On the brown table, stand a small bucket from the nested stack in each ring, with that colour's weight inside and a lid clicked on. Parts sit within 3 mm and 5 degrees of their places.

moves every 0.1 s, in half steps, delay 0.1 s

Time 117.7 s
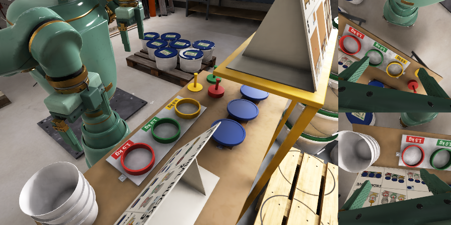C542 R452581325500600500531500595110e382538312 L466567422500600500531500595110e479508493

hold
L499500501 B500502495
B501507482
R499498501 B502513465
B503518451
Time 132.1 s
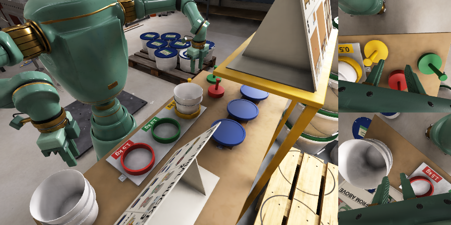C542 R427609318502599489483512598025e354551332 L533624468500600500579500562046e515556537

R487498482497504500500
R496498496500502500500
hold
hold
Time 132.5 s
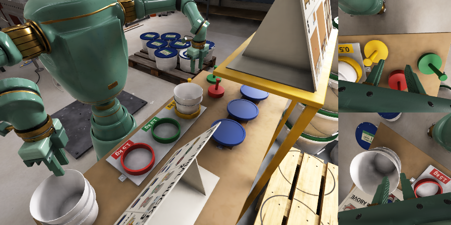C542 R424609314502599488486512598025e352551332 L533624468500600500579500562046e515556537

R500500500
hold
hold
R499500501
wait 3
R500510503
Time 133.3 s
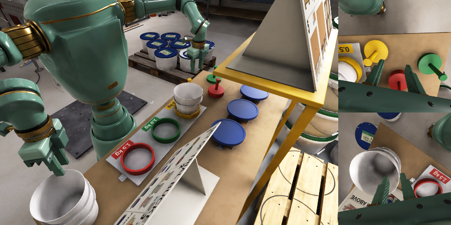C542 R424609314502599488486512598025e352551332 L533624468500600500579500562046e516556537

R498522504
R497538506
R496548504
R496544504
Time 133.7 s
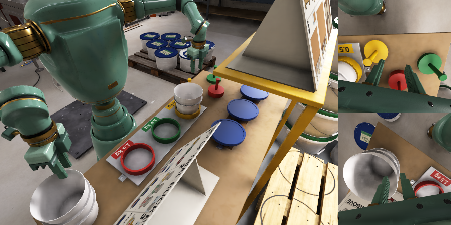C542 R424616315501599488486512598025e352554332 L533624468500600500579500562046e515556537

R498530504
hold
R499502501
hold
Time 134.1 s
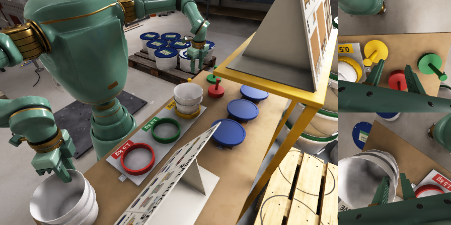C542 R423620315502599488486512598025e352555332 L533624468500600500579500562046e515556537

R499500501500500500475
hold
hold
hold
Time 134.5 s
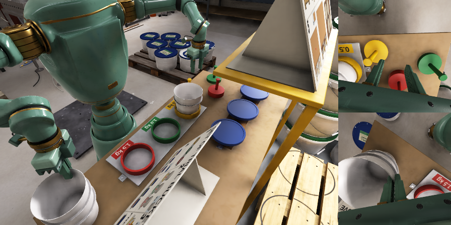C542 R423620315502599488486512598004e352555332 L533624468500600500579500562046e515556537

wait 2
R500484500
R499464501
R499434501
R500410500e499470501
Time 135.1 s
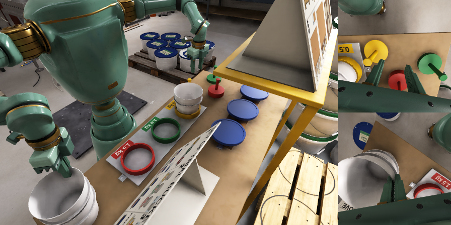C542 R423615316502599488486512598004e351553332 L533624468500600500579500562046e516556537

R504400504499498501500e503462500
R511402515499496501500
R530430543500488500500
R552464569500480500500
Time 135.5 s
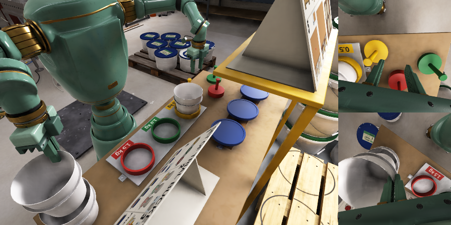C542 R425595318502599488484513598004e354546332 L533624468500600500579500562046e515556537

R564488583500474500500
R563500585500474500500
R562510587500474500500
R562518584501474499500
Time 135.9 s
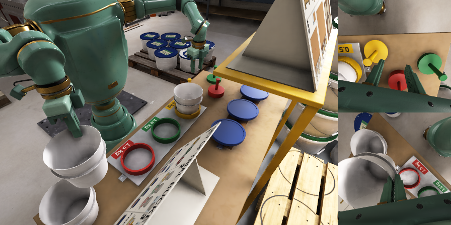C542 R439593335504599488466513593003e368542331 L534624468500600500579500562046e515556537

R561526582501474499500
R561532582501476499500e580496506
R561532582501476499500
R561532582501476499500
